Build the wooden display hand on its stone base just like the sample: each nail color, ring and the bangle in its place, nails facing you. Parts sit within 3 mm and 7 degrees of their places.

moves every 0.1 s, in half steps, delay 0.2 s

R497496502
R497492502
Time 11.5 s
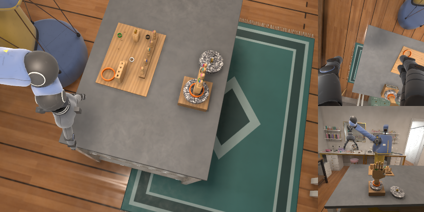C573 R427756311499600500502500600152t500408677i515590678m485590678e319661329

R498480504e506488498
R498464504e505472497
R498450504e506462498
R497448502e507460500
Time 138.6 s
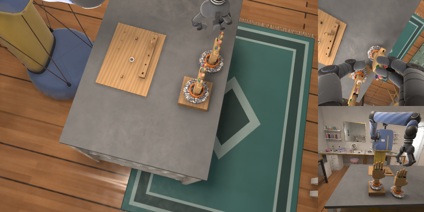C573 R552771419502600498599498516023t500476659i515522660m485522660e450659378

R383560518500494500500e472520434
R385562516499494501500
R387566516499496501500e480548440
R392568515500496500500
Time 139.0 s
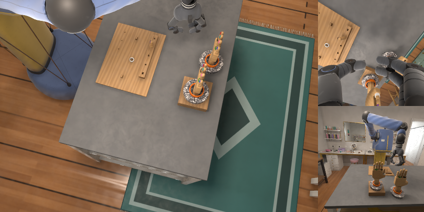C573 R527783421504600497598496519023t500476659i515522660m485522660e442660361

R395568513500496500500
R409560513497496500500
R427552513497496500500e498526486
R451538509
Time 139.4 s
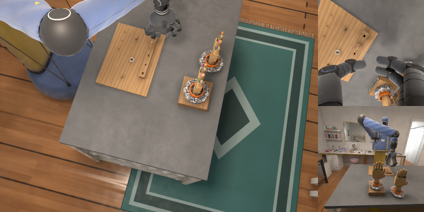C573 R503798424506600496597495523023t500476659i515522660m485522660e437669349

R472524504
R486512502
R496504501
hold
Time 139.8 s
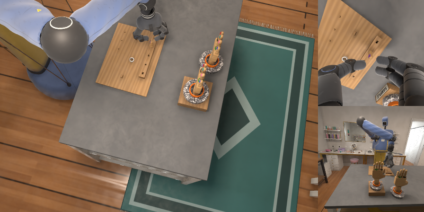C573 R492807425506600494597495524023t500476659i515522660m485522660e437673347

hold
hold
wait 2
R500496503
hold
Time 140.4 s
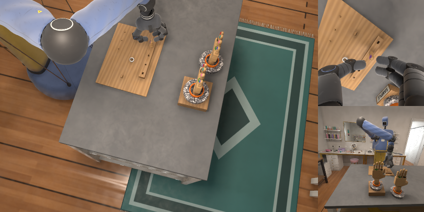C573 R491808425506600495597496524023t500476659i515522660m485522660e437674346

hold
R497508503
R497518503
R499528501500502500500
R500532503t500505500i500496500m500496500
R499528501t500506500i500495500m500495500
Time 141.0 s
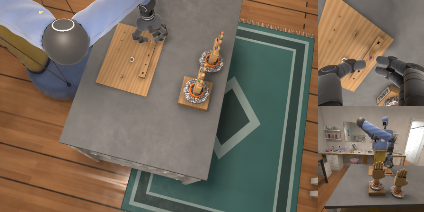C573 R491809426506600495597496524023t500476659i515522660m485522660e437675347

R497520503m500495500e506514503
R497514503t500504500i500495500m500495500
R499510501i500495500m500495500
Rt500503500i500495500m500495500
